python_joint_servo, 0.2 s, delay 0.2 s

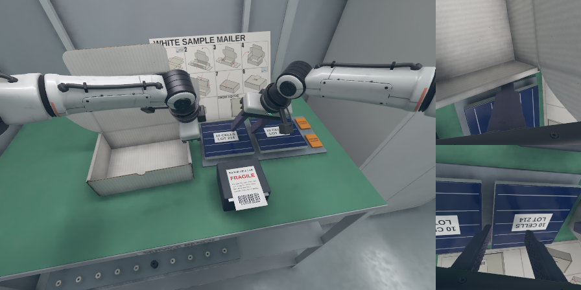R joints 92 29 -106 81 86 -47 50, 624 -86 929, 37 30 -88, -14 95 26, 60. L joints 89 21 -102 85 67 -67 -9, 600 74 920, 42 -2 -91, 90 16 41, 0. Torso joints 404. Base. Head 0 48. Camera 149 0 1372, 67 0 -74, 0 -100 0
right.servo_j([1.605, 0.508, -1.859, 1.413, 1.504, -0.826, 0.873])
right.gripper.move(0.060)
left.servo_j([1.555, 0.365, -1.783, 1.481, 1.166, -1.168, -0.165])
left.gripper.move(0.000)
torso.move(0.404)
base.move(0.000, 0.000, 0.000)
head.move(-0.001, 0.836)

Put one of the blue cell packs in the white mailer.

right.servo_j([1.574, 0.491, -1.892, 1.392, 1.486, -0.776, 0.883])
left.servo_j([1.514, 0.348, -1.799, 1.453, 1.131, -1.136, -0.153])
